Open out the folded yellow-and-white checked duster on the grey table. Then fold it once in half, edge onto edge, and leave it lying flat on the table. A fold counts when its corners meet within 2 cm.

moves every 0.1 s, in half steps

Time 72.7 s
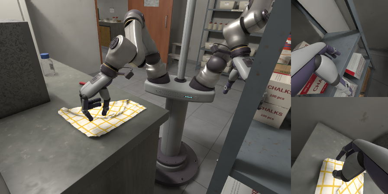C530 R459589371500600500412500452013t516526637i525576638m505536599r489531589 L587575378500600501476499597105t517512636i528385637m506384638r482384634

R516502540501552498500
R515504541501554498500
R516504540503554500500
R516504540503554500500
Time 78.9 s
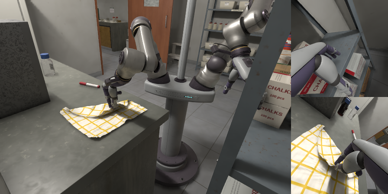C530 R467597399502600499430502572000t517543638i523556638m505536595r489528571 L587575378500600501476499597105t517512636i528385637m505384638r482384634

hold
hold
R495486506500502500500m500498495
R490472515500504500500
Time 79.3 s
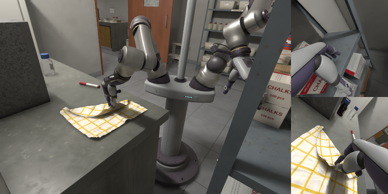C530 R466595400501600499431502572000t517543638i523556638m505536595r489528571 L587575378500600501476499597105t517512636i528385637m505384638r482384634

R480452527500504500500
R473440538500506500500m500498495
R469434547500508500500
R465438551502506501500
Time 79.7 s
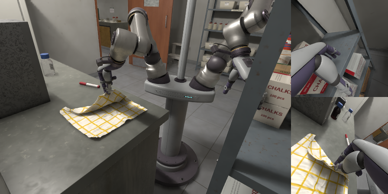C530 R460582409501600498435502576000t517543638i523556638m506536594r489528571 L587575378500600501476499597105t517512636i528385637m506384638r482384634

R462446557502506501500m500498495
R463454563502506501500
R465474567502506501500
R465494570503508500500m500498495
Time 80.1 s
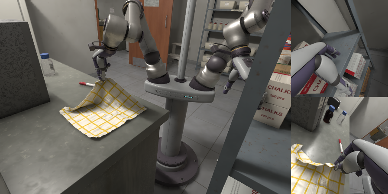C530 R452574423500600499438501578000t517543638i523556638m506535594r489528571 L587575378500600501476499597105t517512636i528385637m505384638r482384634

R468516572503508500500
R471532575500508500500
R479546569500506500500m500498495
R489556559502506501500
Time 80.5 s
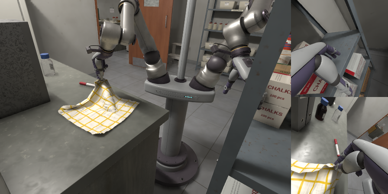C530 R446582439500600499442501582000t517543638i523556638m506535593r489528571 L587575378500600501476499597105t517512636i528385637m505384638r482384634

R502566551502506501500
R511568540500506500500m500498495
R517566530501506498500
R517556520501506498500
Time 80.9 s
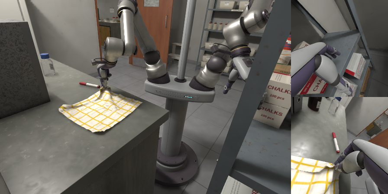C530 R449597447501600500446500584000t517543638i523556638m506535593r489528571 L587575378500600501476499597105t517512636i528385637m506384638r482384634

R514538512500504500500
R509522508m500498495
R505510504
hold
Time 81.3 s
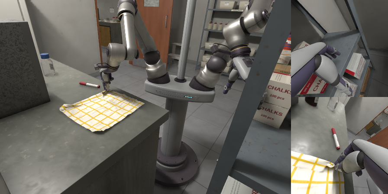C530 R450601448500600500447500585000t517543638i523556638m505535592r489528571 L587575378500600501476499597105t517512636i528385637m505384638r482384634

hold
Rm500498495
hold
R502502501t501516494i499485494m500499496r500500501
R502508504t500503497i500499498m500499500r500500507
R500510506t500486499i502516500m500501503r500502512
R498506506t500479500i502522501m500501506r500503512
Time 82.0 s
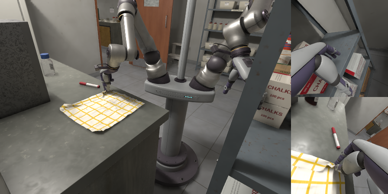C530 R451603449500600500447500585000t518542637i523559638m505534593r489528577 L587575378500600501476499597105t517512636i528385637m506384638r482384634

R499500504t499478500i502522500m500501504r500502510
R500494503t499489499i501511499m500502504r500501507
R500488503i500503499
R499480502t500501500
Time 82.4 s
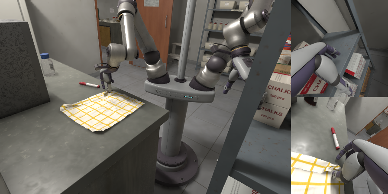C530 R450602450500600500447500585019t517523636i525580638m506536598r489530588 L587575378500600501476499597105t517512636i528385637m506384638r482384634

R500470500
R500458500
R500456500
R501464498
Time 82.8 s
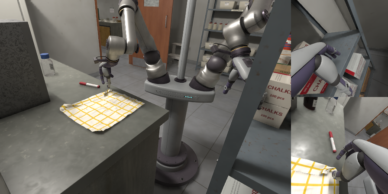C530 R450594450500600500447501585018t517523637i525579638m506537599r489530588 L587575378500600501476499597105t517512636i528385637m506384638r482384634

R501478498
R500490500
hold
hold
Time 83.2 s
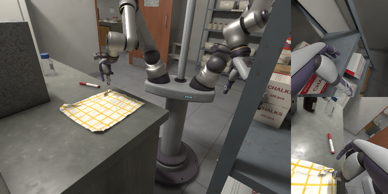C530 R450590450500600500447500585018t517523637i525579638m506537599r489530588 L587575378500600501476499597105t517512636i528385637m506384638r482384634

R497504495502490501500t500495500i501505500
R495510488502478501500
R493516484500470500500
R493518484500464500500
